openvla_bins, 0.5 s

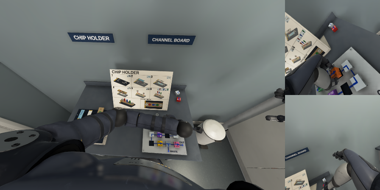R 452 32 330, -59 -26 76, 64 -73 25, 96, tips 15 -12 123, 21 106 124, 4 106 125, -13 107 122, -28 104 102. L 167 206 654, -19 66 73, -4 74 -67, 14, tips 15 -26 124, 15 -65 126, 7 -45 62, -10 -43 56, -22 -42 51. Base. Head 12 54. Camera 698, 0 -58 -81

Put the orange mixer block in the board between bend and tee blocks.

128 128 128 128 128 128 255 128 128 128 128 128 128 128 128 128 128 128 128 128 128 128 127 131 132 125 133 131 0 128 128 128 128 128 128 128 128 128 128 128 128 128 128 128 128 128 128 128 128
